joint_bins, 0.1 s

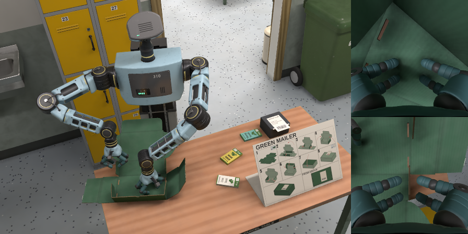R joints 84 68 -125 139 -136 66 -4, 309 -216 874, 20 0 -98, -3 -100 0, 23, tips 19 -20 108, 19 20 108, -19 19 108, -19 -20 108. L joints 77 -2 -119 73 -96 59 23, 408 -49 798, 1 -1 -100, 54 -84 1, 37, tips 18 27 111, 19 -26 111, -19 -26 111, -19 27 111. Torso joints 763. Base. Camera 1525 138 2223, -76 -2 -65, 4 100 -8

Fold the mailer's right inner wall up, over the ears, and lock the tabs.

119 126 126 127 105 128 139 42 128 128 128 128 128 128 128 128 128 128 129 128 128 128 128 128 128 128 128 102 128 128 128 128 128 128 128 128 128 128 128 128 128 128 128 128
